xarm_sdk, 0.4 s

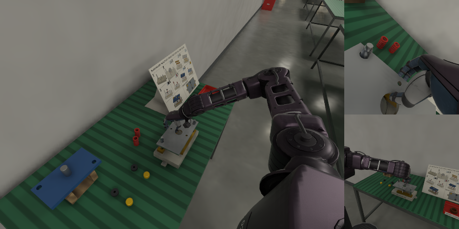R 425 -382 898, -2 2 -100, 100 -3 -2, 32, tips 13 17 105, 19 62 105, 4 61 105, -9 36 47, -18 35 42. Base. Camera 226 103 1493, 28 -67 -69, -90 -43 5
arm.set_servo_cartesian([424.7, -381.8, 898.5, -179.0, -0.8, 88.2])
arm.set_gripper_position(335)
arm.move_thumb(12.7, 17.1, 104.6)
arm.move_index(19.3, 61.5, 105.3)
arm.move_middle(4.3, 61.4, 105.2)
arm.move_ring(-8.6, 35.9, 46.8)
arm.move_little(-18.4, 35.0, 42.3)
base.move(0.0, 0.0, 0.0)

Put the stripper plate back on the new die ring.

arm.set_servo_cartesian([423.9, -381.2, 886.7, -178.7, -0.8, 88.2])
arm.set_gripper_position(182)
arm.move_thumb(16.6, 56.5, 86.2)
arm.move_index(17.7, 41.6, 99.3)
arm.move_middle(4.2, 42.2, 98.1)
arm.move_ring(-8.9, 35.2, 46.7)
arm.move_little(-18.1, 35.0, 42.2)
